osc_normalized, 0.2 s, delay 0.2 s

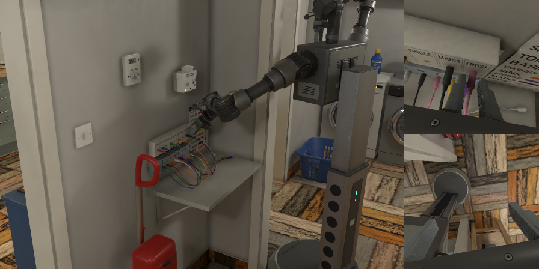R 281 -250 665, 0 0 -100, 34 -94 0, 110. L 563 451 210, 61 18 -77, 27 -96 0, 20. Base. Camera -1041 1891 966, 69 -64 -34, -68 -73 0

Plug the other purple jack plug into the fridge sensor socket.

[0.000, 0.000, 0.000, 0.000, 0.000, 0.000, -1.00, -0.036, -0.041, 0.081, -0.001, 0.001, -0.063, 0.60, 0.000, 0.000, 0.000]
